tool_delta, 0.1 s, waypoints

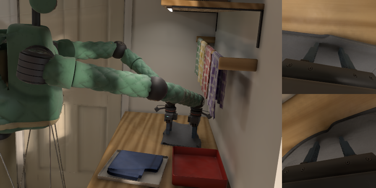R 355 698 1911, 0 100 0, -28 0 -96, 56. L 205 696 1956, 0 100 0, 29 0 96, 57. Base. Camera 1529, 1 23 97, 100 -5 0

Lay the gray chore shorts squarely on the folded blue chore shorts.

R501499505500500500500 L499499506500500501500 B500500500
